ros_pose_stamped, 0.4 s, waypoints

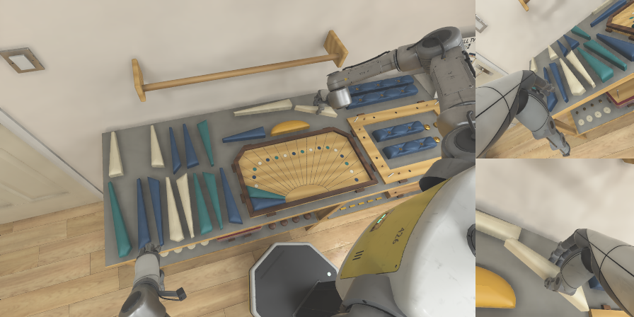R 536 -579 899, 3 -4 -100, 66 -75 5, 27, tips 15 26 135, 26 69 136, 6 69 136, -11 70 131. L 480 397 975, 0 0 -100, -91 42 0, 104, tips 9 10 133, 25 -112 135, 6 -113 135, -11 -113 131. Base. Camera 279 302 1839, 31 -37 -88, -71 -70 4
right_pose: {position: {x: 0.5357, y: -0.5789, z: 0.8994}, orientation: {x: 0.935, y: 0.355, z: 0.007, w: 0.022}}
right_gripper: {position: 0.0265}
right_thumb: {thumb_x: 0.0145, thumb_y: 0.0263, thumb_z: 0.1346}
right_index: {index_x: 0.0257, index_y: 0.0686, index_z: 0.1360}
right_middle: {middle_x: 0.0062, middle_y: 0.0695, middle_z: 0.1356}
right_ring: {ring_x: -0.0111, ring_y: 0.0704, ring_z: 0.1313}
left_pose: {position: {x: 0.4800, y: 0.3973, z: 0.9748}, orientation: {x: -0.537, y: 0.844, z: -0.001, w: 0.001}}
left_gripper: {position: 0.1037}
left_thumb: {thumb_x: 0.0088, thumb_y: 0.0099, thumb_z: 0.1331}
left_index: {index_x: 0.0249, index_y: -0.1124, index_z: 0.1349}
left_middle: {middle_x: 0.0065, middle_y: -0.1126, middle_z: 0.1353}
left_ring: {ring_x: -0.0114, ring_y: -0.1132, ring_z: 0.1313}
base: {forward: 0.0000, left: 0.0000, turn_left: 0.000}

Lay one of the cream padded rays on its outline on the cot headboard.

right_pose: {position: {x: 0.5224, y: -0.4906, z: 0.9013}, orientation: {x: 0.997, y: 0.054, z: -0.006, w: 0.061}}
right_gripper: {position: 0.0119}
right_thumb: {thumb_x: 0.0166, thumb_y: 0.0469, thumb_z: 0.1285}
right_index: {index_x: 0.0240, index_y: 0.0565, index_z: 0.1326}
right_middle: {middle_x: 0.0059, middle_y: 0.0622, middle_z: 0.1329}
right_ring: {ring_x: -0.0111, ring_y: 0.0688, ring_z: 0.1305}
left_pose: {position: {x: 0.4812, y: 0.3979, z: 0.9738}, orientation: {x: -0.537, y: 0.844, z: -0.002, w: 0.000}}
left_middle: {middle_x: 0.0065, middle_y: -0.1125, middle_z: 0.1353}
base: {forward: 0.0001, left: -0.0003, turn_left: -0.001}
